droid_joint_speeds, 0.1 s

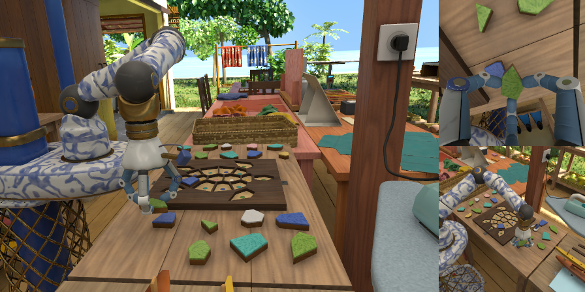R joints -1 61 -78 101 63 74 48, 378 -347 57, 0 0 -100, -77 -63 0, 37, tips 0 -26 132, 23 13 132, -23 13 132. Torso joints 507. Base. Camera 579 -893 348, -10 95 -28, 99 9 -4

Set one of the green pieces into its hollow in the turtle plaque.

[-0.44, -0.31, 0.07, 0.43, -0.18, -0.27, -1.34, 0.85, 0.000, 0.000, 0.000, 0.000, 0.000, 0.000, 0.000, 0.000, 0.000, 0.004, 0.000, 0.000, 0.00]
